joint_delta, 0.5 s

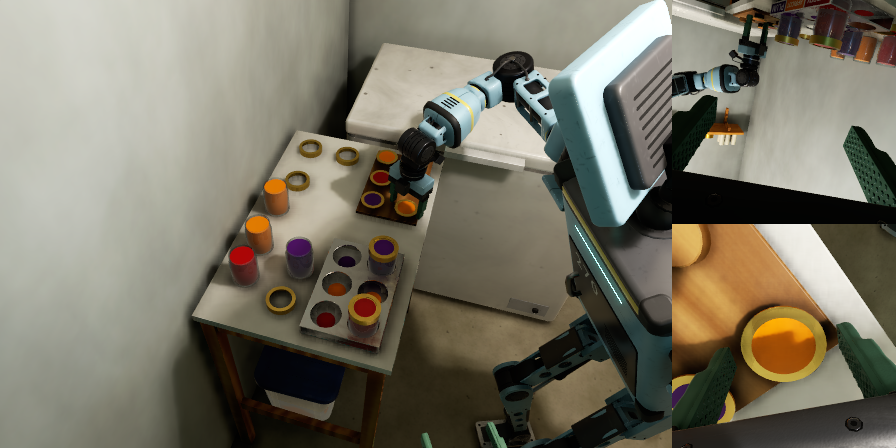R joints 117 90 -111 120 80 -74 -7, 353 -463 37, 1 -1 -100, -62 79 -2, 80. L joints 115 72 -110 108 -6 50 75, 439 206 195, 2 -98 -20, 100 2 0, 100. Torso joints 430. Base. Camera 686 484 1054, -10 -66 -74, -99 14 1

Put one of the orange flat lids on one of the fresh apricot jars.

R501501503501501497504481
